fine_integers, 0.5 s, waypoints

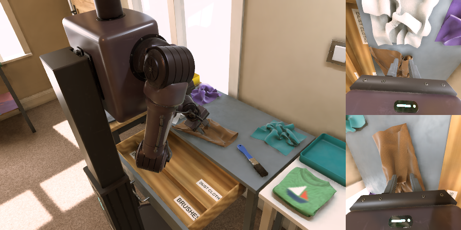R 385 -4 842, 48 0 -88, -88 0 -48, 36. L 419 149 887, 10 -18 -98, 99 0 10, 28. Base. Camera -241 -683 1613, 45 67 -59, 78 -61 -10
38508,-433,84208,-19446,19450,-4942,3569,41884,14937,88668,20908,20668,-843,2785,0,0,0

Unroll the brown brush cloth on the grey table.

39673,-40,82370,-19857,19899,-4209,3569,41858,14936,88672,20913,20671,-841,2785,4,-5,-1
